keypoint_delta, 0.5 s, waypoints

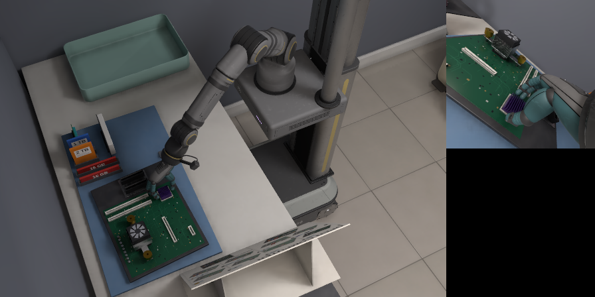R -210 1352 807, 7 99 -15, -89 0 -46, 40, tips 12 12 105, 20 65 105, 6 65 105. Base. Camera 1398, -2 81 58, 100 2 0

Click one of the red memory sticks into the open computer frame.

R488468498496502524495502507t500500500i500501500m500501500 B500500500
